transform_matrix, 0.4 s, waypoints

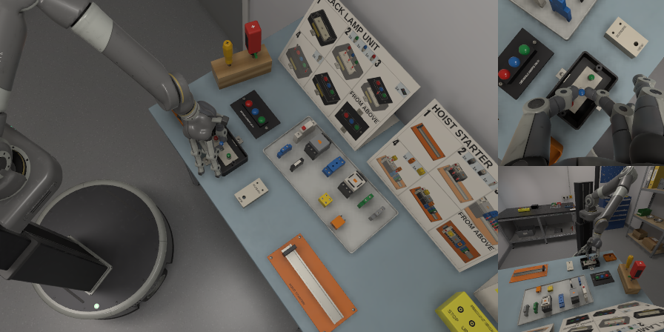R 496 -344 70, 12 -41 -91, -97 -26 -1, 7, tips 0 -15 175, 30 99 175, 0 15 177, -30 102 174. Camera 124 -696 1287, 28 18 -94, 56 -83 0
matrix: 0.234 -0.965 0.118 0.496 -0.875 -0.262 -0.407 -0.344 0.424 -0.008 -0.906 0.070; gripper: 0.007; thumb: 0.000 -0.015 0.175; index: 0.030 0.099 0.175; middle: 0.000 0.015 0.177; ring: -0.030 0.102 0.174

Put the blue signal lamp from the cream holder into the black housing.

matrix: 0.235 -0.965 0.120 0.496 -0.875 -0.264 -0.407 -0.344 0.424 -0.009 -0.906 0.060; gripper: 0.000; thumb: 0.000 0.007 0.165; middle: 0.000 -0.019 0.160; ring: -0.030 0.108 0.169
